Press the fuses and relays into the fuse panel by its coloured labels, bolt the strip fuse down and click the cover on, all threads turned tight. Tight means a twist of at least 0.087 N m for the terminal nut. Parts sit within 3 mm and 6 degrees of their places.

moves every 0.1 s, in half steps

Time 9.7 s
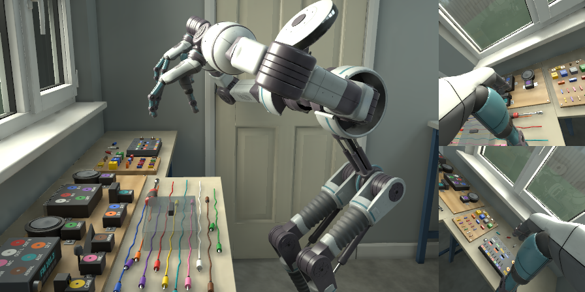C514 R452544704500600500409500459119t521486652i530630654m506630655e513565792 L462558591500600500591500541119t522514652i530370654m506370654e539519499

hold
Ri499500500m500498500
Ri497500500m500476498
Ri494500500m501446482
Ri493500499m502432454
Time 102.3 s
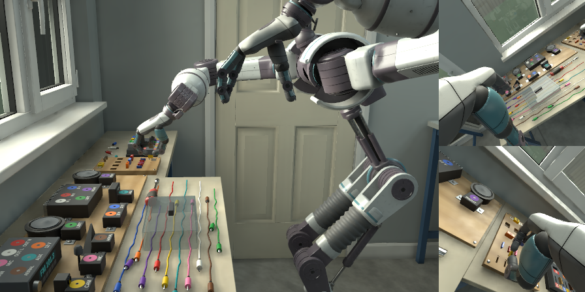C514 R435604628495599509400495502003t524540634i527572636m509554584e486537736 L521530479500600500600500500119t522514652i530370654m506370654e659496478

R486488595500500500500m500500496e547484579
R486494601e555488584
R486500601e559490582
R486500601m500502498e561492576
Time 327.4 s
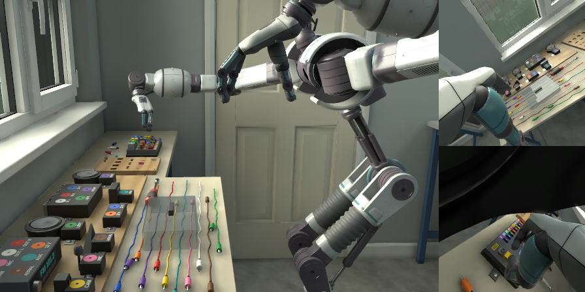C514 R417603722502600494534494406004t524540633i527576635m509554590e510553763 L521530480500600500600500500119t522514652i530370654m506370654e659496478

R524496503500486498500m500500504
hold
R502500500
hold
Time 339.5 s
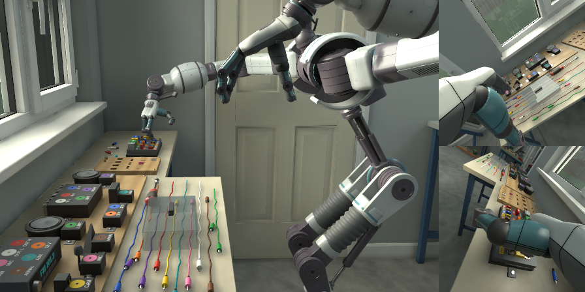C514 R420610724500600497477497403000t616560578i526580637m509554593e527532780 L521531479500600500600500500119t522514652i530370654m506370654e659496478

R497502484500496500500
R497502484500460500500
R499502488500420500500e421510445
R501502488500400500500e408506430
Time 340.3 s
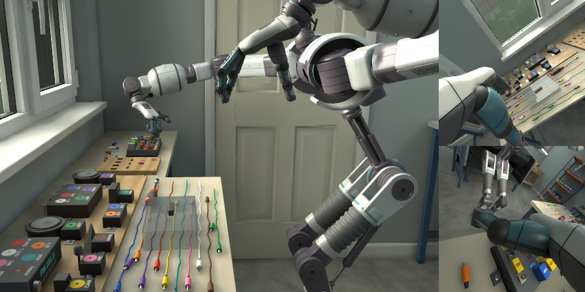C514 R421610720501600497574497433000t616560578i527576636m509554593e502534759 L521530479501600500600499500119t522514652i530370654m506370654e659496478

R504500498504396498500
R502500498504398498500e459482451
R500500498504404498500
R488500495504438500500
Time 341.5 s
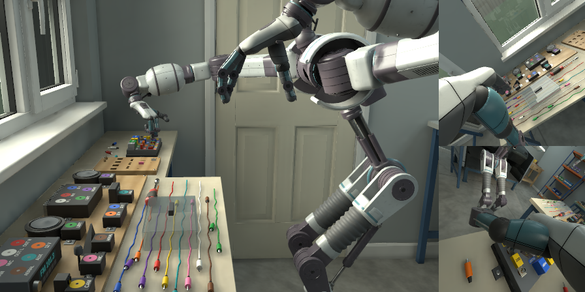C514 R418610722502600499558498418000t616560578i526580637m509554593e503534760 L521530479500600500600500500119t522514652i530370654m506370654e659496478

R505504516498604502500e599498590
R509502517496604502500e609492589
R509502513496598502500e603488577
R506502498496562502500
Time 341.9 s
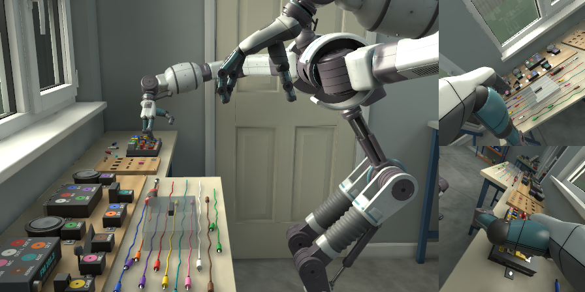C514 R420610723502600498487498401000t616560578i526580637m509554593e523532778 L521530479500600500600500500119t522514652i530370654m506370654e659496478

R501502486498516504500
R497504482498462502500
R497502486498420500500e427512447
R499500490498400500500e410510430
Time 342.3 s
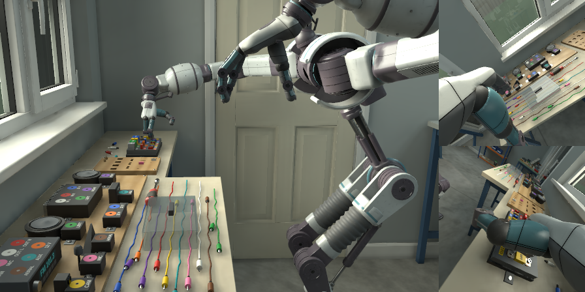C514 R420610721500600497506497400000t616560578i527576636m509554593e518534774 L521530480500600500600500500119t522514652i530370654m506370654e659496478

R502498492500396500500e407506422
R504498494502396498500e413500418
R504500494504396498500
R504500496504396498500e436492430
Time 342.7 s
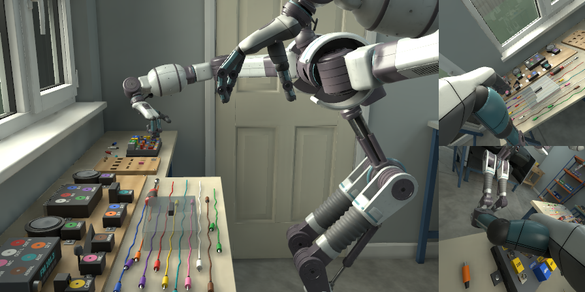C514 R421611720501600497574497433000t616560578i527576636m509554593e502535759 L521530480501600500600499500119t522514652i530370654m506370654e659496478

R502500498504398498500
R502498498504398498500e463482454
R500498498504404498500
R488498497504438498500
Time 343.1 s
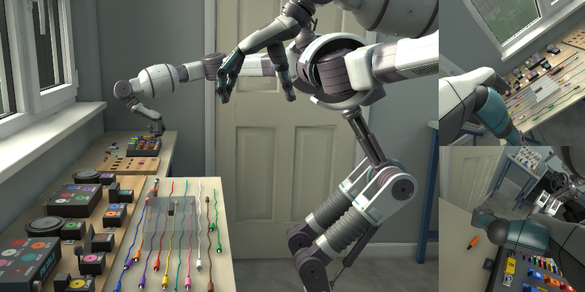C514 R421611720502600499600498501000t616560578i527576636m509554593e494532749 L521530479501600500600499500119t522514652i530370654m506370654e659496478

R478502495504484500500
R482502501502538500500e491504487
R490502507502582500500e509512511
R493504514500600500500e526518534
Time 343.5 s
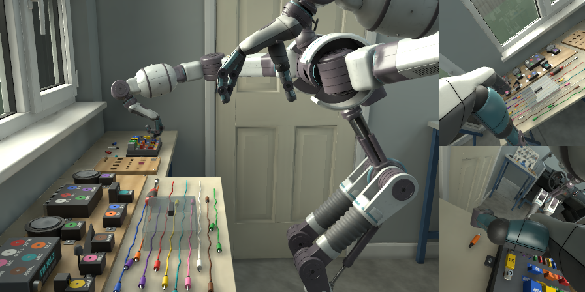C514 R419610720503600500598498481000t616560578i526580637m509554593e492533747 L521530479500600500600500500119t522514652i530370654m506370654e659496478

R495504516500604500500e539516551
R499504516500604500500e556510568
R501504516498604502500e573506583
R503504518498606502500e591502592
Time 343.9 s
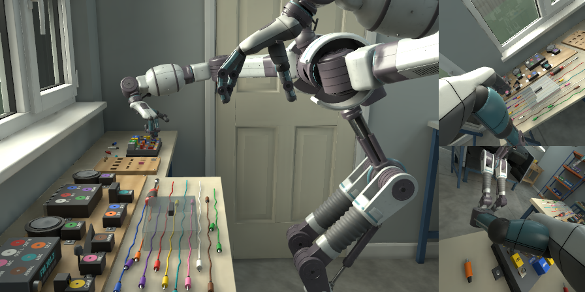C514 R418610722502600499558498419000t616560578i526580636m509554593e503535760 L521530479500600500600500501119t522514652i530370654m506370654e659496478

R505502518498606502500e600498592
R507502516496604502500e605492587
R509502515496596502500e605488577
R507502510496562502500
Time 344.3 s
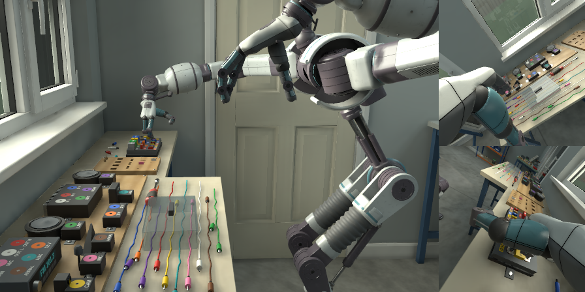C514 R420610724501600498487498401000t616560578i526580637m509554593e523533778 L521530479500600500600500500119t522514652i530370654m506370654e659496478

hold
R500506506498506502500
hold
hold
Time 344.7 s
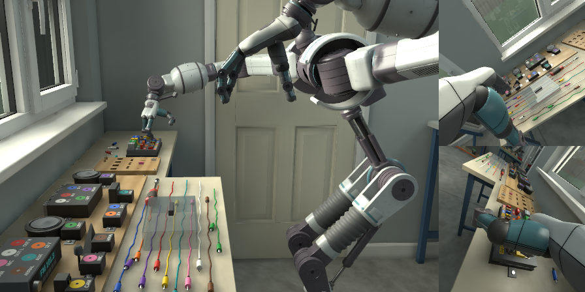C514 R420610724500600497476497403000t616560578i526580637m509554593e527533780 L521531479500600500600500500119t522514652i530370654m506370654e659496478

R496504496500500500500
R495504484500494500500
R497502484500458500500
R499500488500420500500e423510445
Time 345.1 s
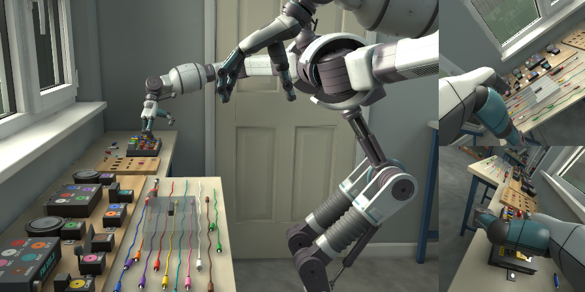C514 R420610722500600497489497401000t616560578i527576636m509554593e523534778 L521530480500600500600500500119t522514652i530370654m506370654e659496478

R501500488500400500500e406506428
R501500490502396498500e407504420
R504502494502396498500e415502421
R504500496502396498500
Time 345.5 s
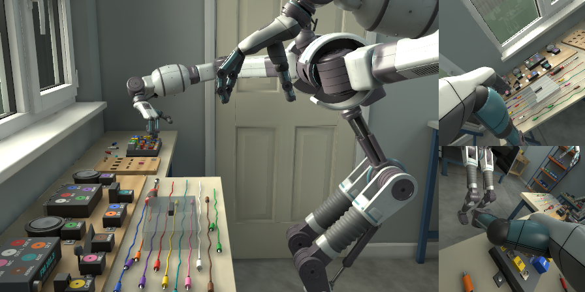C514 R420611720501600497560497420000t616560578i527576636m509554593e505535763 L521531479501600500600499500119t522514652i530370654m506370654e659496478

R504498496504398498500e436490430
R504500496504398498500
R502498498504396498500e461478451
R500500498504402498500
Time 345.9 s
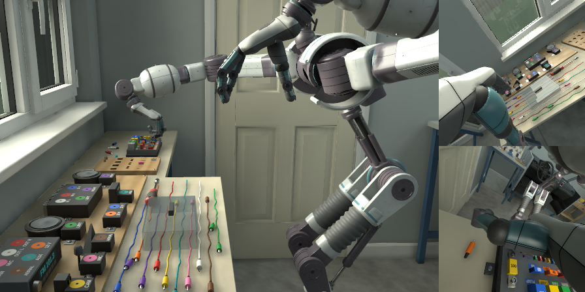C514 R421611720502600498599498484000t616560578i527576636m509554593e495533751 L521530479501600500600499500119t522514652i530370654m506370654e659496478

R488498497504440500500
R478502497504486500500
R482502503502538500500
R490504507502580500500e509516511
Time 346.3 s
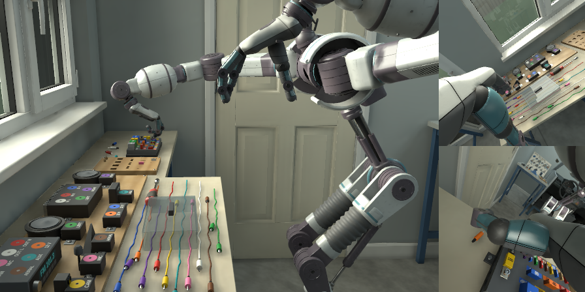C514 R419610719502600500600498499000t616560578i526581637m509554593e492533746 L521530479500600500600500500119t522514652i530370654m506370654e659496478

R493506514500600500500e522514531
R495502514500604500500e541512551
R499504516498604500500e556512568
R501504516498604500500e575506581
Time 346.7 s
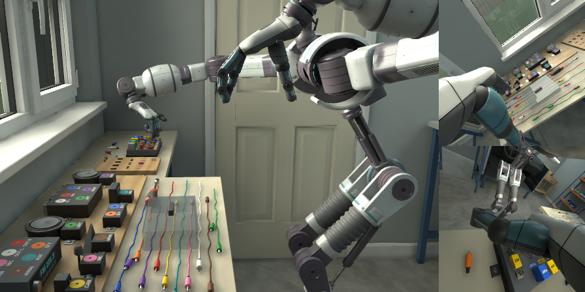C514 R418610721503600499572498431000t616560578i526581637m509554593e499535756 L521530479500600500600500500119t522514652i530370654m506370654e659496478

R503504516498606502500e587502590
R505504516498606502500e600498592
R507502516498604502500e605492587
R509504513496598502500e603490577
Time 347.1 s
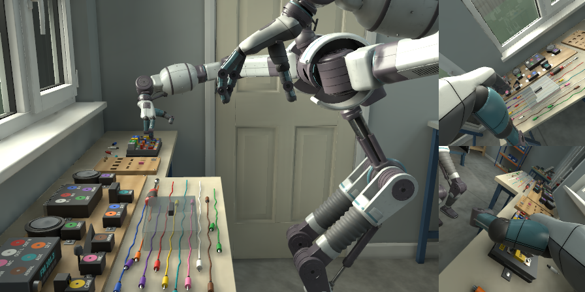C514 R419610723502600499504499400000t616560578i526580637m509554593e518534774 L521530479500600500600500500119t522514652i530370654m506370654e659496478

R506502498496562504500
R501504486496516502500
R497504482498462500500
R497502486498420500500e427512447
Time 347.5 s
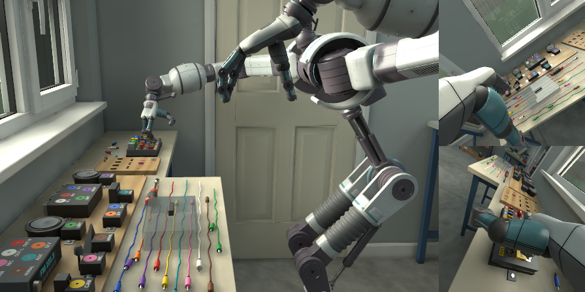C514 R420610722501600497489497401000t616561579i527576636m509554593e523534778 L521530480500600500600500500119t522514652i530370654m506370654e659496478

R501500490500400500500e408510430
R502498492500396500500e409506422
R504498494502396498500e413500418
R504500494502396498500
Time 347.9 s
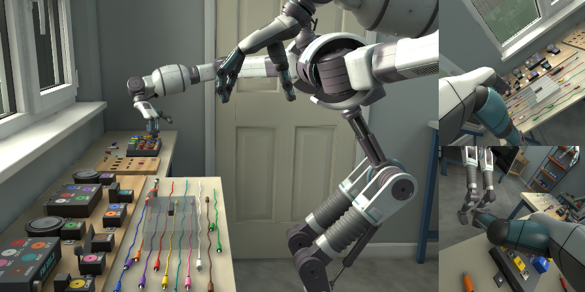C514 R421611720501600497560497420000t616560578i527576636m509554593e505536763 L521530479501600500600499500119t522514652i530370654m506370654e659496478

R504502496502396498500e434492430
R504502498504398498500
R502498498504398500500e459480453
R500498498504404500500
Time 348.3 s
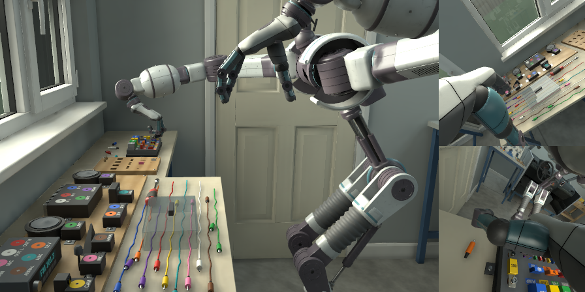C514 R421611720502600498599498484000t616560578i527576636m509554593e495534751 L521530479501600500600499500119t522514652i530370654m506370654e659496478

R488498497504438498500
R478502495504484498500
R480502503504538500500
R488504507502580500500e507514508
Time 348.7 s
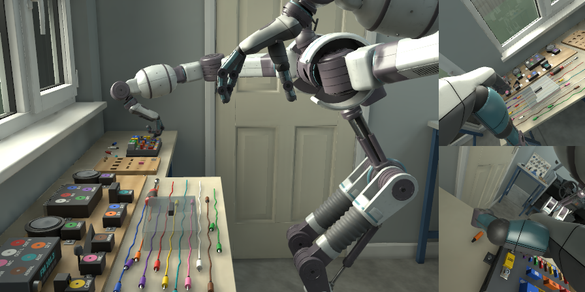C514 R419610719503600500600497499000t616560578i526581637m509554593e492534746 L521530479500600500600500500119t522514652i530370654m506370654e659496478

R493506514500600500500e524514532
R495504516500604502500e543512555
R499504516500606500500e558512570
R501504516498606500500e573508581
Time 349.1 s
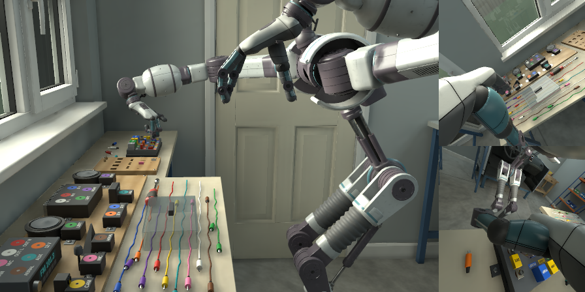C514 R418610721503600500572498431000t616560578i526581637m509554593e499536756 L521530479500600500600500500119t522514652i530370654m506370654e659496478

R501504516498604502500e587502588
R505504516498604502500e602498593
R509504517498604502500e609492589
R511502515496598502500e607488579
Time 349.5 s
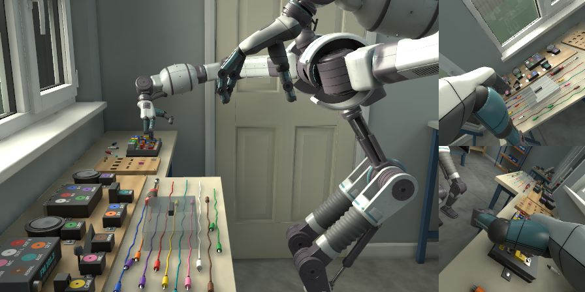C514 R419610723502600499504499400000t616560578i526580636m509554593e518535774 L521530479500600500600500500119t522514652i530370654m506370654e659496478

R507502510496562502500
R502504508496524502500
hold
hold
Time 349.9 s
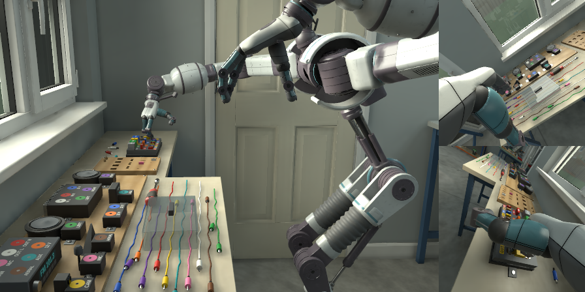C514 R420610724501600497477497403000t616560578i526580637m509554593e527534780 L521530479500600500600500500119t522514652i530370654m506370654e659496478

hold
R498504496
R495504484502494500500
R497504484502458500500
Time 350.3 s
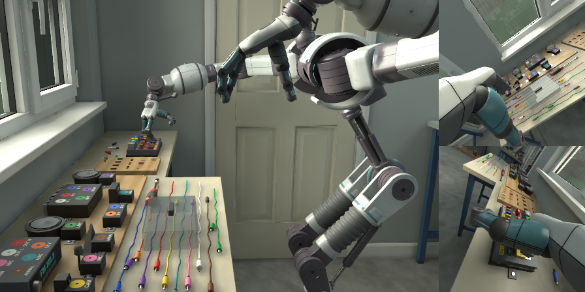C514 R420610722500600497479497402000t616560578i527576636m509554593e526534780 L521530480500600500600500500119t522514652i530370654m506370654e659496478

R499502488500420500500e427510447
R501500490500402500500e406508430
R501498490500398498500e405504420
R504498492502396498500e411500418
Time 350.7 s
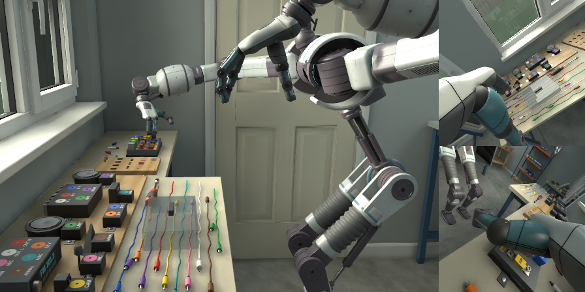C514 R420611720501600496543496410000t616560578i527576636m509554593e510536767 L521530480501600500600499500119t522514652i530370654m506370654e659496478

R504500494502396498500e421496421
R504500498504396498500
R504500498504396498500e450488441
R502498498504398500500
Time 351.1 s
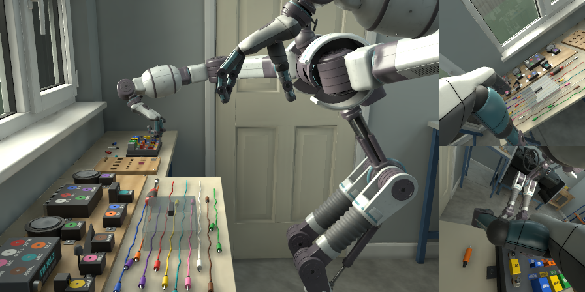C514 R421611720502600498594497466000t616560578i527576636m509554593e497535753 L521530479501600500600499500119t522514652i530370654m506370654e659496478

R500498498504404500500e474478468
R490502497504438498500
R478500495504484498500
R480502501502540500500
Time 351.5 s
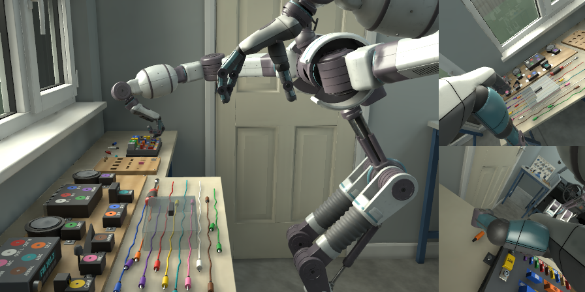C514 R419611720503600500600497509000t616560578i526579636m509554593e492533746 L521530479500600500600500500119t522514652i530370654m506370654e659496478

R488502507502582500500e511516511
R493504516500600500500e526516534
R495504516500604500500e539514551
R499504516500604500500e558512568
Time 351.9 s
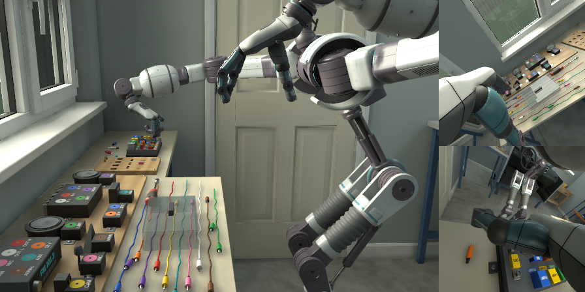C514 R418611721503600500584497446000t616560578i526581637m509554593e496536752 L521530479500600500600500500119t522514652i530370654m506370654e659496478

R501504516498604502500e575506583
R503504516498606502500e587502590
R505504516498606502500e602498593
R507504516498604502500e605494587
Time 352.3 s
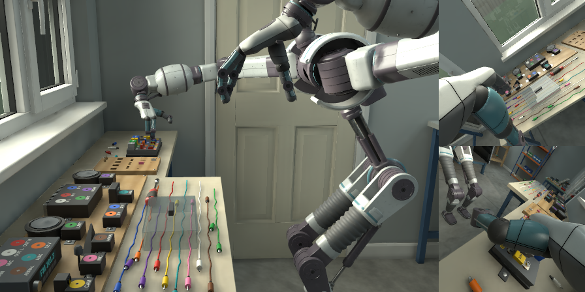C514 R419611723502600499523499403000t616560578i526580637m509554593e513536770 L521530479500600500600500501119t522514652i530370654m506370654e659496478

R509502513496596502500e603490577
R506502498496562504500e565492546
R499502486496518504500
R495504484498462500500
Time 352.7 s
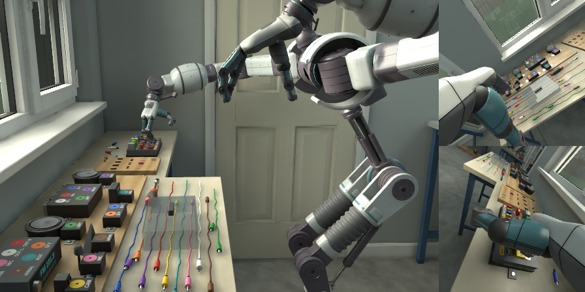C514 R420610722500600497478497402000t616560578i527577636m509554593e526534779 L522530480500600500600500500119t522514652i530370654m506370654e659496478

R499504488500420500500e425514447
R501500488498400500500e408510430
R502498492500396498500e411504422
R504498492502396498500e411500418
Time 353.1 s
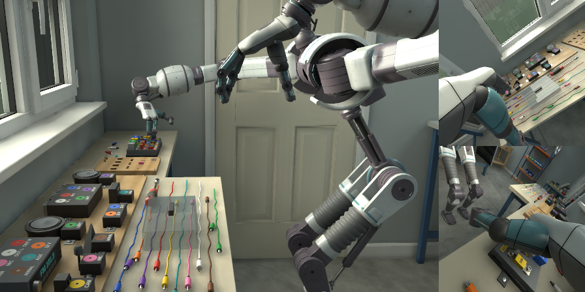C514 R420611720501600497544497410000t616560578i527576636m509554593e509537767 L521530480501600500600499500119t522514652i530370654m506370654e659496478

R504498494502396498500e427494423
R504500496502396498500
R502500498504398498500e450488441
R502500498504398498500
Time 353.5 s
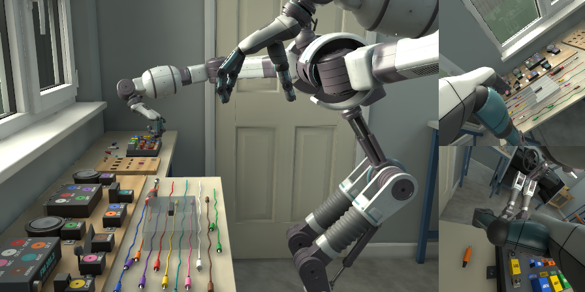C514 R421611720502600497594497465000t616560578i527576636m509554593e497536753 L521530479501600500600499500119t522514652i530370654m506370654e659496478

R500498498504404500500e470468466
R490500497504438500500e472462468
R478498497504484500500e474480468
R480500501502540500500e489504485
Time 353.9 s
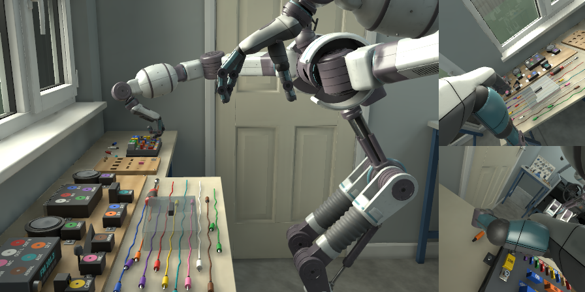C514 R420611719503600500600497509000t616560578i526580637m509554593e491530746 L521530479500600500600500500119t522514652i530370654m506370654e659496478

R488502507502582500500e509518511
R491502513500600500500e526518534
R495504516500604500500e541514553
R499504516500604500500
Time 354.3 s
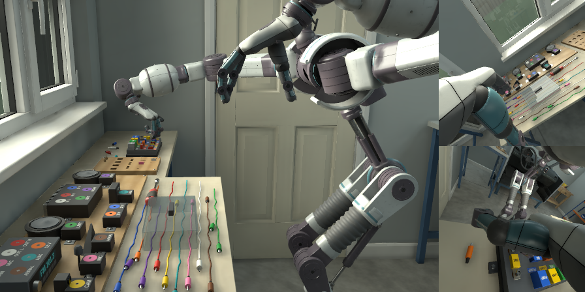C514 R418611721503600500584497446000t616560578i526581637m509554593e496533752 L521530479500600500600500500119t522514652i530370654m506370654e659496478

R501504516498604502500
R503504516498604502500
R505502518498606502500e602500593
R509502517498606502500e607490589
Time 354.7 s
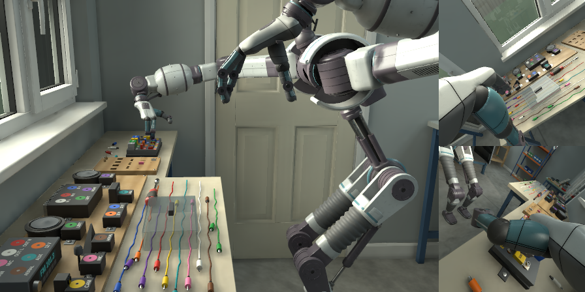C514 R419611723502600499523499403000t616560578i526580637m509554593e513535770 L521530479500600500600500501119t522514652i530370654m506370654e659496478

R511502515496598502500e603488577
R507502510496562502500
hold
hold
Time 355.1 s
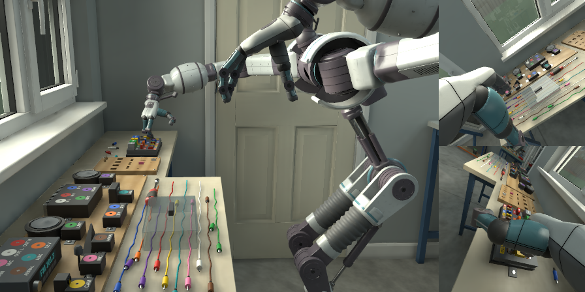C514 R421610724501600497477498403000t616560578i526581637m509554593e526533780 L522530479500600500600500501119t522514652i530370654m506370654e659496478

R498506508
R498504506
R496504496
R495504486500496500500
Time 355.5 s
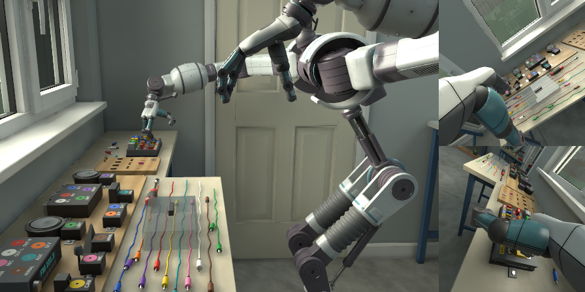C514 R420610723500600497477497403000t616560578i527578636m509554593e527533780 L521530479500600500600500500119t522514652i530370654m506370654e659496478

R497504486500460500500
R499502488500420500500e425510447
R501502488500400500500e408506430
R500498492502396498500e407504420
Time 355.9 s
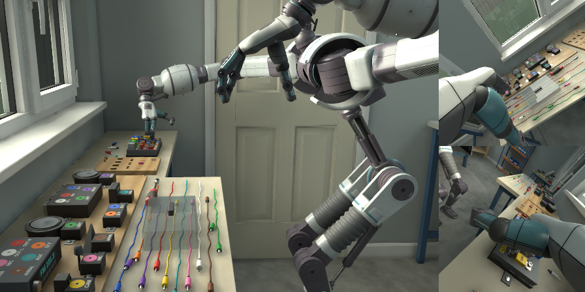C514 R420611721500600496526497403000t616560578i527576636m509554593e514535771 L521530480501600500600499500119t522514652i530370654m506370654e659496478

R502498494502396498500e415500419
R504500494502398498500
R504500496504398498500e436492430
R504498498504396498500
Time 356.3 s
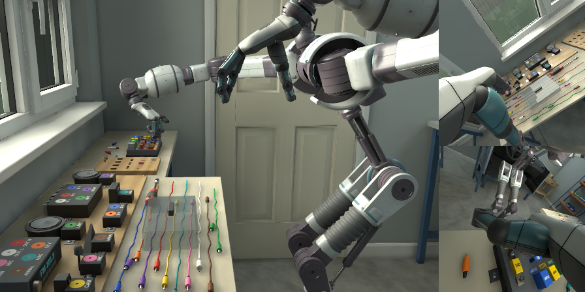C514 R421611720501600497585497448000t616560578i527576636m509554593e499535755 L521530480501600500600499500119t522514652i530370654m506370654e659496478

R502498498504396498500e459480451
R500500498504404498500
R488498495504440500500
R478500497504484500500
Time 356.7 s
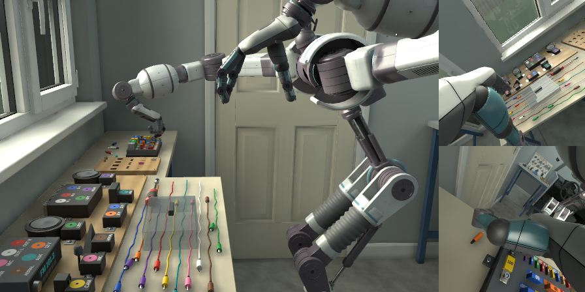C514 R420611719502600499600498509000t616560578i527576636m509554593e493532748 L521530479501600500600499500119t522514652i530370654m506370654e659496478

R482502503502538500500e491508487
R490504507502580500500e509514511
R493506514500600500500e526518534
R495504516500604500500e541516551
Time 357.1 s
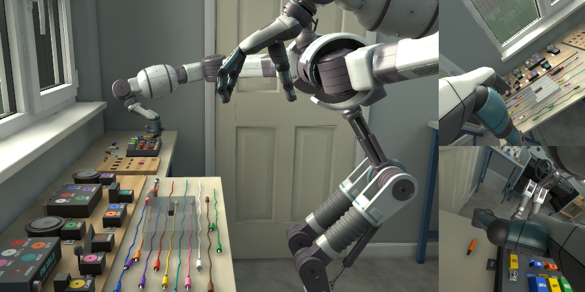C514 R418611720503600500593498463000t616560578i526581637m509554593e494535749 L521530479500600500600500500119t522514652i530370654m506370654e659496478

R499504516500606500500e556512568
R501504516498606500500e573506581
R501504516498604502500e585502587
R505504516498604502500e597498590
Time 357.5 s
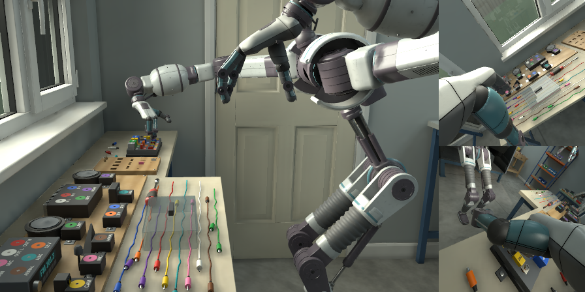C514 R419611722502600499541498409000t616560578i526581637m509554593e508535765 L521530479500600500600500501119t522514652i530370654m506370654e659496478

R509504517498604502500e609494589
R509502513496598504500e605490579
R506502498496562504500
R499502488496518502500
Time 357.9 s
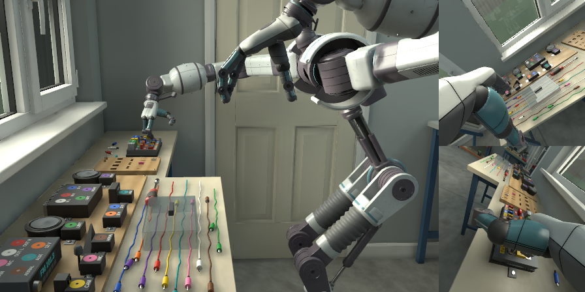C514 R420610723500600498478498402000t616560578i526579637m509554593e526533780 L522530479500600500600500500119t522514652i530370654m506370654e659496478

R495504484498462500500
R497502486498420500500e427512447
R501500488498400500500e410508430
R502498492500396500500e409504422
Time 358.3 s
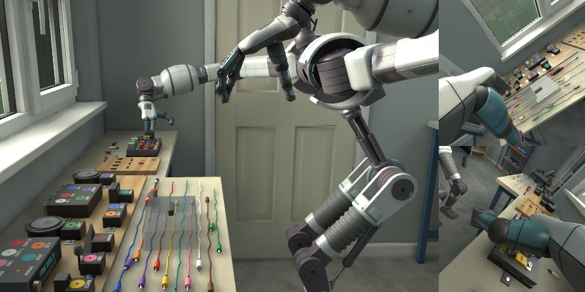C514 R420611721501600496525496403000t616560578i527576636m509554593e514536771 L521530480501600500600499500119t522514652i530370654m506370654e659496478

R504498494502396498500e413502418
R504498496502396498500
R504500496504396498500e436492430
R502500496504398498500
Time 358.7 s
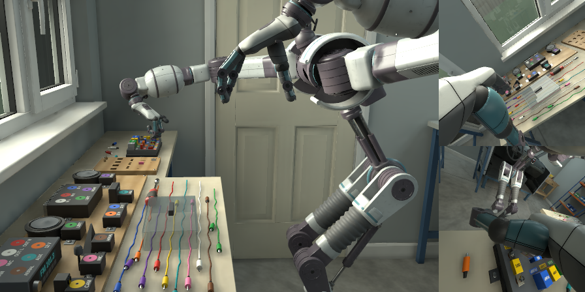C514 R421611720502600497586497448000t616560578i527576636m509554593e499536756 L521530480501600500600499500119t522514652i530370654m506370654e659496478

R502498498504398498500e463480454
R500498500504404500500
R488498497504438500500
R478500495504484498500
